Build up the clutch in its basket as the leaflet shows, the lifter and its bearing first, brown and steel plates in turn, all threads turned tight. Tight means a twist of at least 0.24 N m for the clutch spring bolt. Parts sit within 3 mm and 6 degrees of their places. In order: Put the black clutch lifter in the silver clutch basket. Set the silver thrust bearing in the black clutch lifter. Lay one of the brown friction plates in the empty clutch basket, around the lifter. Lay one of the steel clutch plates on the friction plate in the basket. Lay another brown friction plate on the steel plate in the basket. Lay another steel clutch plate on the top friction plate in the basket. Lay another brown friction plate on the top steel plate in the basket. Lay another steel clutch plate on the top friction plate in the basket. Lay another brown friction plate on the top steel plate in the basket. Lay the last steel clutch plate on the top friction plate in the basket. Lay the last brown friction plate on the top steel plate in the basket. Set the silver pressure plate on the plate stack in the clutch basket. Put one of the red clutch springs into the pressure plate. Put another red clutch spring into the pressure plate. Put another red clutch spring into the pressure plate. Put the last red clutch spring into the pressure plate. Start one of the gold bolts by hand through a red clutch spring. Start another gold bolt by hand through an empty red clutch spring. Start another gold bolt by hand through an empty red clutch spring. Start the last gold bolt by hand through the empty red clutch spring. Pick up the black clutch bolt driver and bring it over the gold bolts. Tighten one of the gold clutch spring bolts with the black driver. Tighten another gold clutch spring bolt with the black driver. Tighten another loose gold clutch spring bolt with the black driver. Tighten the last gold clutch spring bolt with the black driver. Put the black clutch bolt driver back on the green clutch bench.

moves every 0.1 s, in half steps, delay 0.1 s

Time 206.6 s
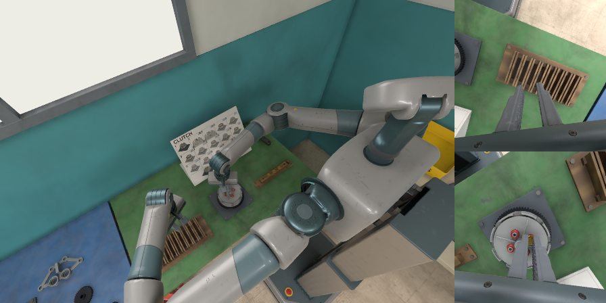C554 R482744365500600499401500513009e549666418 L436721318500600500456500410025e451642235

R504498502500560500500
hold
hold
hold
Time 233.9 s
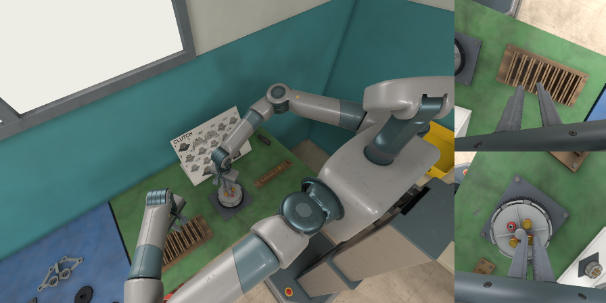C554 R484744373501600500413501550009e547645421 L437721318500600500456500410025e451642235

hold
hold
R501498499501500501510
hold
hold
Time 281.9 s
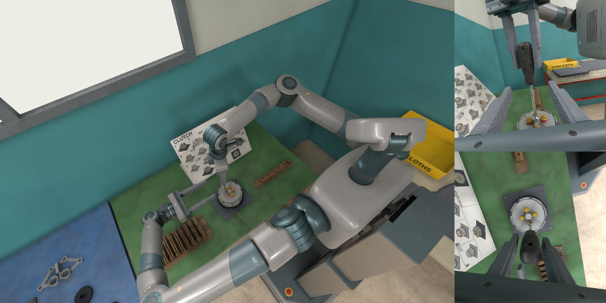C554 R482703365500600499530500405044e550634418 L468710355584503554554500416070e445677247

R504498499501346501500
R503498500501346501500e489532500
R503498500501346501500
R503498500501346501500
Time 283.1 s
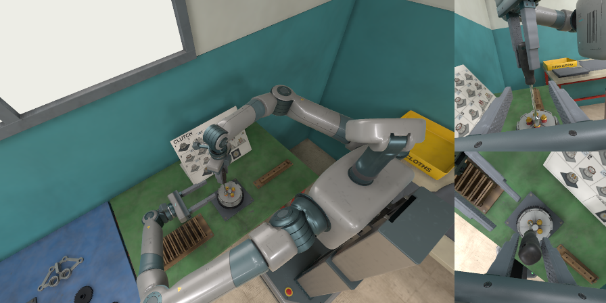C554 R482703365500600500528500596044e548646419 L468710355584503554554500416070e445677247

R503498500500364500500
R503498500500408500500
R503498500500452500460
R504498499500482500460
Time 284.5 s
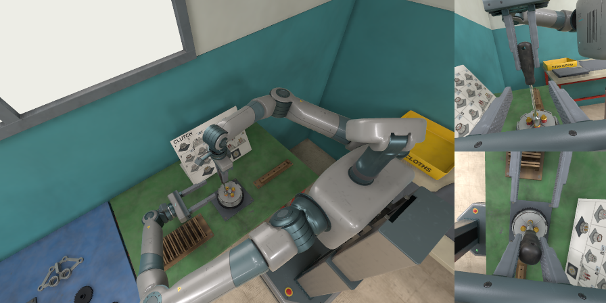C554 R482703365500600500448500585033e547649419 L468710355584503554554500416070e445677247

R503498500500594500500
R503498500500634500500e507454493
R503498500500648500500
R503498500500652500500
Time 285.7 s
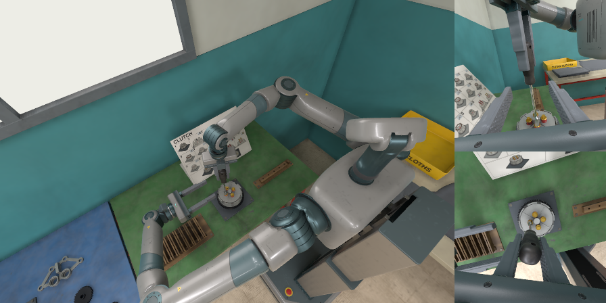C554 R483703365500600500600500508033e550635418 L468710355584503554554500416070e445677247

R503498500500654500500
R504498499500658500500e503468483
R503498500500660500500
R504498499500662500500e505458476
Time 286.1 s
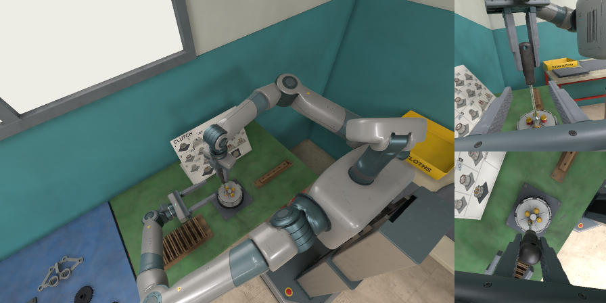C554 R482703365500600499573500432033e551631417 L468710355584503554554500416070e445677247

R504498499500662500500
R504498499500662500500e504456472
R503498500500662500500
R503498500500662500500e505452465
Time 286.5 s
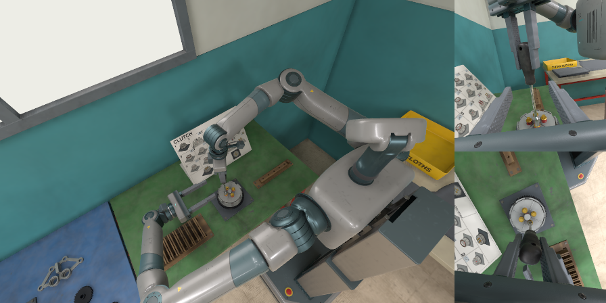C554 R483703365499600500493500400033e552624414 L468710355584503554554500416070e445677247

R503498500500662500500
R504498499500658500500e507452458
R504498499500652500500e502468468
R504498499500644500500e498488483
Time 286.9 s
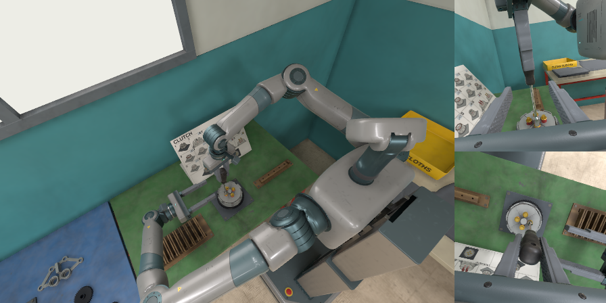C554 R482703365500600500418500442033e554616409 L468710355584503554554500416070e445677247

R503498500500638500500e496500493
R503498500500636500500e496506498
R503498500499616501500
R503498500500578500500
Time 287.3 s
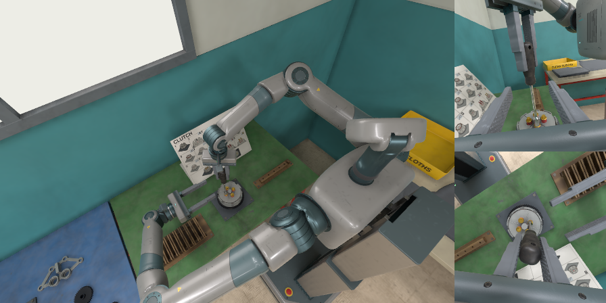C554 R482703365500600500401500516033e554614407 L468710355584503554554500416070e445677247

R503498500500538500511
R503498500500514500500
hold
hold
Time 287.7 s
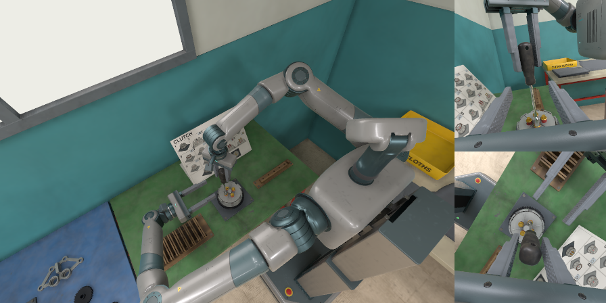C554 R482703365500600500412500548044e554613406 L468710355584503554554500416070e445677247

R504498499500480500500
R504498499500438500500
R504498499500394500500e489540524
R503498500500368500500
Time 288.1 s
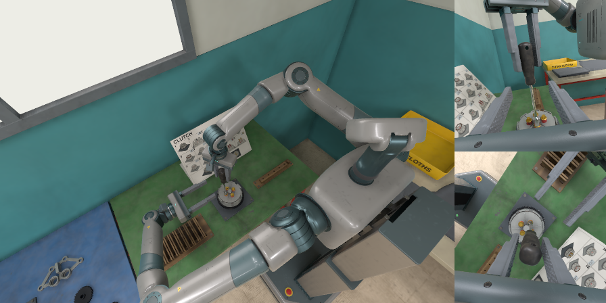C554 R483703365500600500408500540044e554614407 L468710355584503554554500416070e445677247

R503498500500356500500e486550526
R503498500500354500500
R503498500500354500500e488548522
R503498500500354500500
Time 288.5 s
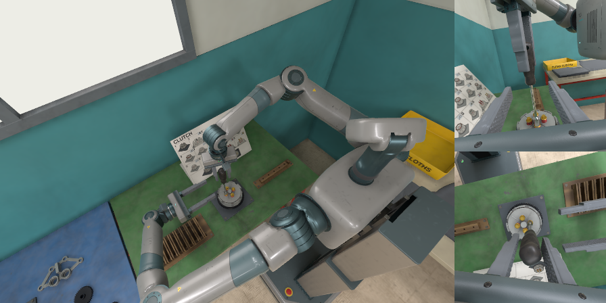C554 R483703365500600500406500467044e552621412 L468710355584503554554500416070e445677247

R503498500500352500500e490544515
R503498500500352500500
R503498500501352501500e490538510
R504500499501354501500
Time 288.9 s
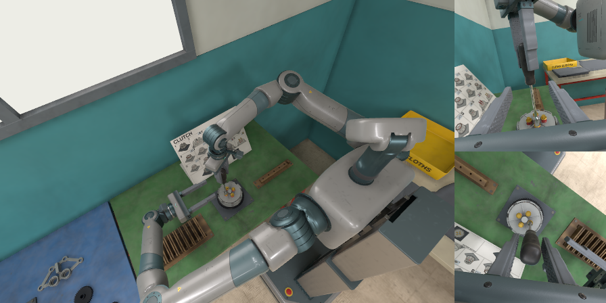C554 R482703365500600500459500409044e551628415 L468710355584503554554500416070e445677247

R504500499500352500500
R504500499500352500500e489538505
R503498500500352500500
R504498499500354500500
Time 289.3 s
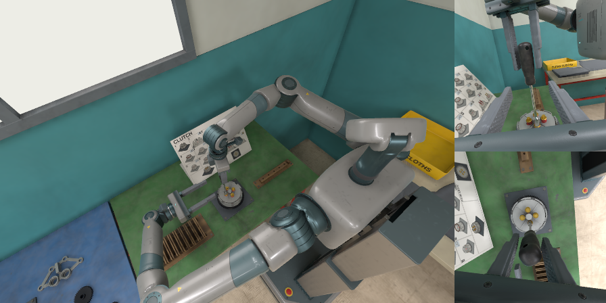C554 R483704365500600500538500407044e550634418 L468710355584503554554500416070e445677247

R504498499501354501500e490532501
R504498499501352501500
R503498500501352501500e493522498
R503498500500352500500
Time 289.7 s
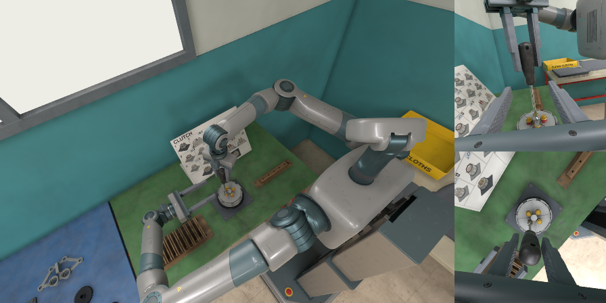C554 R483703365500600500593500463044e549639419 L468710355584503554554500416070e445677247

R503498500500374500500
R503498500500416500500
R503498500500458500460
R503498500500484500460
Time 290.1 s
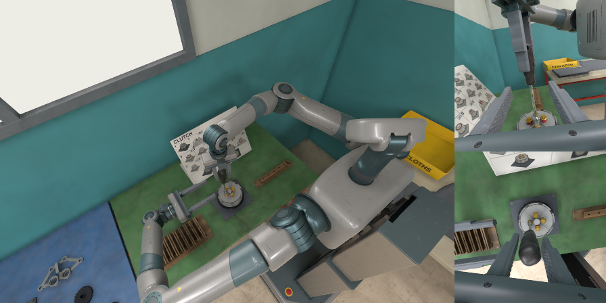C554 R483703365500600500595500533044e548643419 L468710355584503554554500416070e445677247

R504498499500496500461
hold
R504498499501522501500
R504498499500566500500e500488494
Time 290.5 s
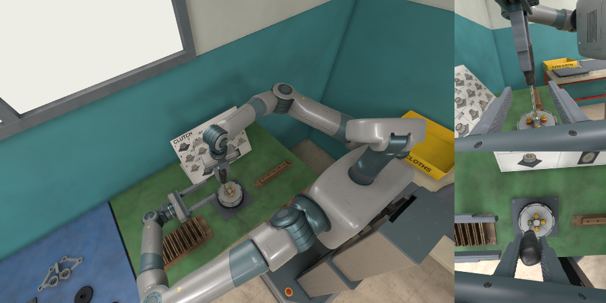C554 R483703365500600500592500539033e548643419 L468710355584503554554500416070e445677247

R503498500500610500500
R503498500500638500500
R503498500500648500500e503472492
R503498500500652500500
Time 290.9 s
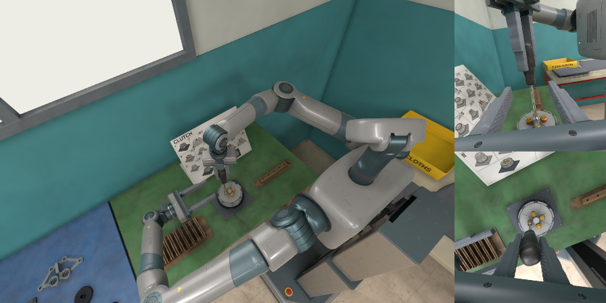C554 R483703365500600500600500494033e549641419 L468710355584503554554500416070e445677247

R503498500500654500500
R504498499501654501500e503470489
R503498500501642501500
R503498500501616501500
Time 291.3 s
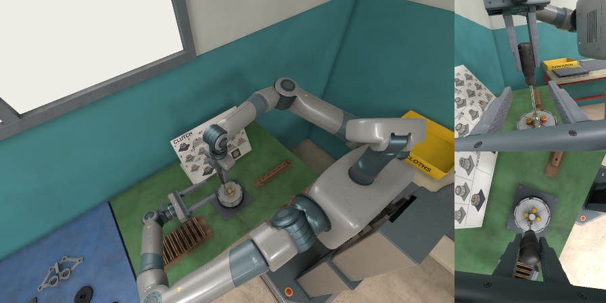C554 R483703365500600499562500422033e550636418 L468710355584503554554500416070e445677247

R503498500500590500500
R503498500500572500500e500482489
R503498500500564500500
R503498500500562500500
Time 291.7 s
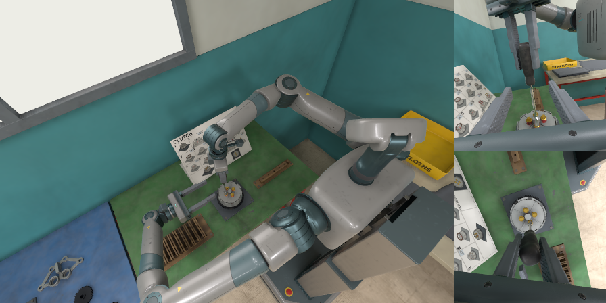C554 R483703365500600499510500401033e550633417 L468710355584503554554500416070e445677247

R503498500501562501500
R503498500500562500500
R503498500500562500500
R503498500500562500500
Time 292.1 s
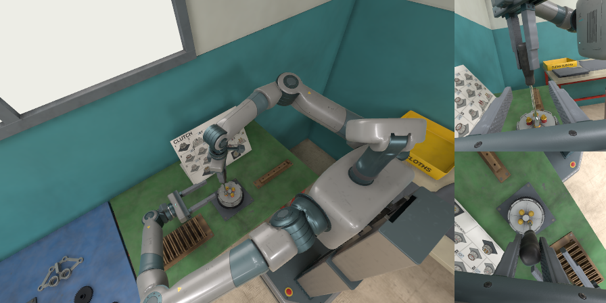C554 R483703365500600500477500403033e551630416 L468710355584503554554500416070e445677247

R503498500500556500500e499484487
R503498500500544500500
R503498500500534500500
R503498500500526500500
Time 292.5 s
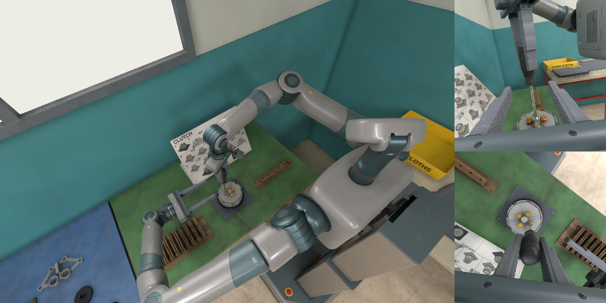C554 R482703365500600500449499414033e551628415 L468710355584503554554500416070e445677247

R503498500500524500500
R503498500500498500500
hold
hold
